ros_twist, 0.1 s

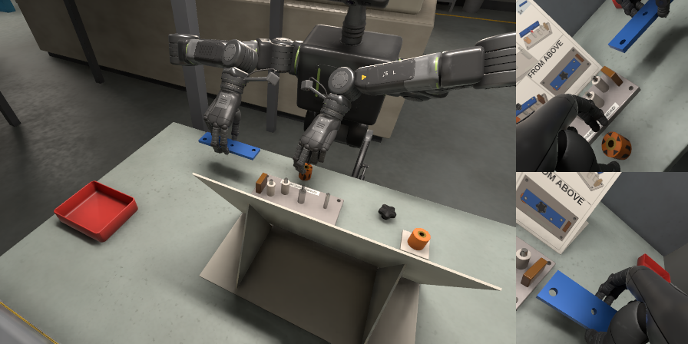R 479 -196 952, 0 0 -100, 100 0 0, 38, tips 16 20 124, 24 73 125, 6 73 125, -10 43 56, -22 42 51. L 400 8 906, 0 0 -100, -97 25 0, 50, tips 15 -14 124, 24 -80 125, 6 -79 125, -10 -40 62, -22 -40 57. Base. Camera 1004 149 1426, -66 -32 -68, -44 90 1

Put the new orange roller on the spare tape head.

right_twist: {linear: {x: 0.000, y: 0.000, z: 0.000}, angular: {x: 0.00, y: 0.00, z: 0.00}}
right_gripper: {position: 0.023}
right_thumb: {thumb_x: 0.000, thumb_y: 0.000, thumb_z: 0.000}
right_index: {index_x: 0.000, index_y: 0.000, index_z: 0.000}
right_middle: {middle_x: 0.000, middle_y: 0.000, middle_z: 0.000}
right_ring: {ring_x: 0.000, ring_y: 0.000, ring_z: 0.000}
right_little: {little_x: 0.000, little_y: 0.000, little_z: 0.000}
left_twist: {linear: {x: 0.044, y: 0.132, z: 0.098}, angular: {x: 0.03, y: 0.00, z: 0.09}}
left_gripper: {position: 0.053}
left_thumb: {thumb_x: -0.001, thumb_y: 0.018, thumb_z: 0.000}
left_index: {index_x: 0.000, index_y: -0.021, index_z: 0.000}
left_middle: {middle_x: -0.008, middle_y: -0.010, middle_z: 0.000}
left_ring: {ring_x: 0.000, ring_y: 0.000, ring_z: 0.000}
left_little: {little_x: -0.006, little_y: 0.008, little_z: 0.018}
cmd_vel: {linear: {x: 0.000, y: 0.000}, angular: {z: 0.00}}
